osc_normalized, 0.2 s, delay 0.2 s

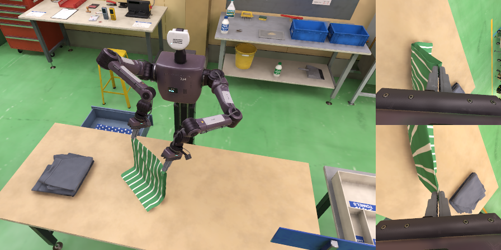R 457 -201 1094, 36 -29 -89, 69 -56 46, 3. L 641 33 1092, 44 -35 -83, 64 -52 56, 2. Base. Camera 1377 275 2217, -69 -12 -72, -18 98 1

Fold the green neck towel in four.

[-0.093, 0.075, -0.128, 0.013, 0.015, -0.003, 0.92, -0.087, 0.071, -0.134, 0.029, 0.022, 0.000, 1.00, 0.000, 0.000, 0.000]
